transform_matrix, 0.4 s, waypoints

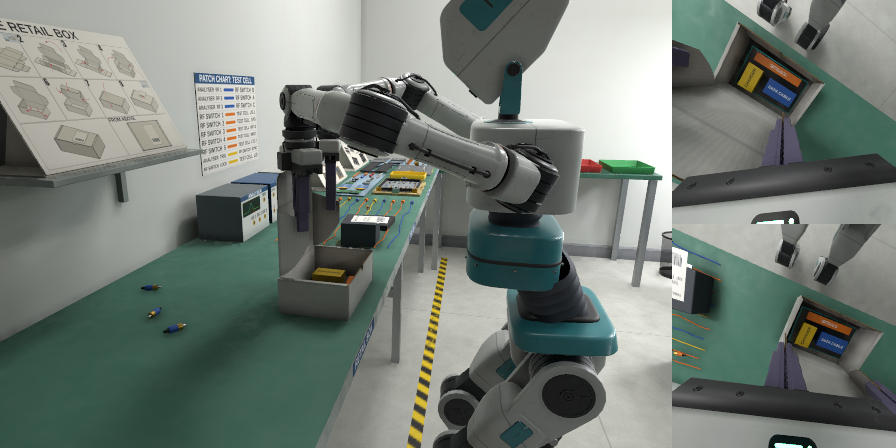R 473 -2 190, 0 0 -100, -25 97 0, 2. L 480 194 189, 0 0 -100, -66 75 0, 2. Base. Camera 134 1122 461, 27 -93 -26, -96 -28 -1
right matrix: -0.969 -0.246 0.001 0.473 -0.246 0.969 -0.001 -0.002 0.000 -0.001 -1.000 0.190; gripper: 0.002
left matrix: -0.750 -0.661 0.003 0.480 -0.661 0.750 -0.002 0.194 -0.001 -0.003 -1.000 0.189; gripper: 0.002
base: 0.000 0.000 0.000

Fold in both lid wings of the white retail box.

right matrix: -0.987 0.161 0.001 0.473 0.161 0.987 -0.001 0.017 -0.001 0.000 -1.000 0.190; gripper: 0.000
left matrix: -0.669 -0.743 0.003 0.484 -0.743 0.669 -0.001 0.192 -0.001 -0.002 -1.000 0.189; gripper: 0.000
